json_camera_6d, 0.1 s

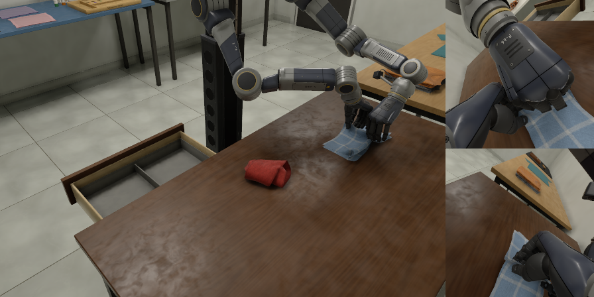R 462 -88 1222, 0 81 59, 82 -34 46, 0, tips 15 36 126, 21 52 126, 4 50 127, -12 47 122, -28 49 109. L 513 -45 1162, 2 80 60, 82 -36 45, 1, tips 15 -36 125, 21 -53 126, 4 -51 126, -13 -47 122, -28 -49 109. Base. Camera 835, -1 -81 -59
{"right": {"position": [0.462, -0.088, 1.222], "rotation": [-0.575, -0.480, 0.663, 0.818, -0.339, 0.464], "gripper": 0.000, "thumb": [0.015, 0.036, 0.126], "index": [0.021, 0.052, 0.126], "middle": [0.004, 0.050, 0.127], "ring": [-0.012, 0.047, 0.122], "little": [-0.028, 0.049, 0.109]}, "left": {"position": [0.513, -0.045, 1.162], "rotation": [-0.579, -0.477, 0.662, 0.815, -0.359, 0.455], "gripper": 0.001, "thumb": [0.015, -0.036, 0.125], "index": [0.021, -0.053, 0.126], "middle": [0.004, -0.051, 0.126], "ring": [-0.013, -0.047, 0.122], "little": [-0.028, -0.049, 0.109]}, "base": [0.000, 0.000, 0.000]}

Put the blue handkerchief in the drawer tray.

{"right": {"position": [0.462, -0.091, 1.219], "rotation": [-0.575, -0.479, 0.663, 0.818, -0.340, 0.464], "gripper": 0.000, "thumb": [0.017, 0.054, 0.120], "index": [0.020, 0.042, 0.122], "middle": [0.005, 0.043, 0.124], "ring": [-0.012, 0.047, 0.122], "little": [-0.028, 0.050, 0.109]}, "left": {"position": [0.513, -0.048, 1.159], "rotation": [-0.579, -0.477, 0.662, 0.815, -0.358, 0.455], "gripper": 0.000, "thumb": [0.016, -0.051, 0.120], "index": [0.020, -0.044, 0.123], "middle": [0.004, -0.047, 0.124], "ring": [-0.013, -0.047, 0.122], "little": [-0.028, -0.050, 0.109]}, "base": [0.000, 0.000, 0.001]}
